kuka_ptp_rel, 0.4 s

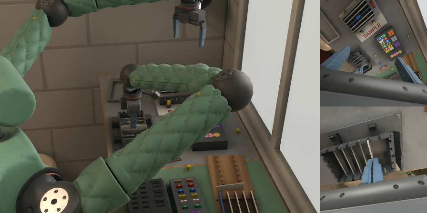R joints 117 20 -113 112 -71 69 -57, 643 66 72, 0 0 -100, -64 -77 0, 2. L joints 119 17 -104 65 117 -97 46, 916 32 340, 0 0 -100, 0 -100 0, 110. Torso joints 461. Base. Camera -450 -1016 1127, 64 55 -54, 66 -75 1

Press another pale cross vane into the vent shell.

R: PTP_REL {A1 -0.95, A2 -0.53, A3 -1.53, A4 0.18, A5 -1.47, A6 -1.74, A7 0.56}
R: GRIP(0.0)
